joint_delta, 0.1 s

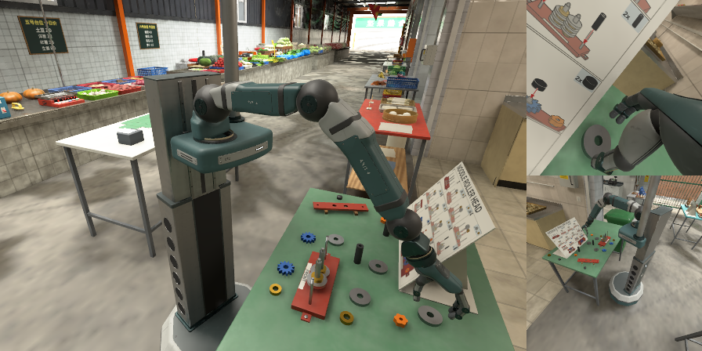R joints -12 76 67 1 0, 740 154 48, -1 0 -100, 98 20 -1, 63, tips 15 8 124, 24 85 125, 6 86 125. Torso joints 782. Base. Camera 795 -515 652, -64 64 -44, 70 71 1

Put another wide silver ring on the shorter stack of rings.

R500524478498500498t500503500i500498500m500498500 B500500500
